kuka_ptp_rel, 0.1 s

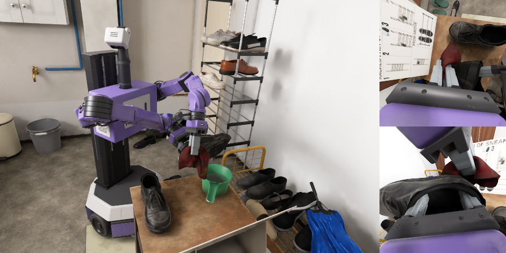R joints 122 28 59 126 -117 -103 -27, 546 -88 766, 96 -12 -26, -14 -99 -6, 75. L joints 118 -7 69 52 111 75 -92, 573 -160 799, 20 -41 -89, -79 47 -40, 10. Torso joints 419. Base. Camera 951 -834 1277, -46 77 -43, 84 54 6

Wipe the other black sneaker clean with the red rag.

R: GRIP(94.0)
L: PTP_REL {A1 0.91, A2 2.62, A3 0.18, A4 1.92, A5 -0.06, A6 0.76, A7 -0.92}
L: GRIP(6.2)
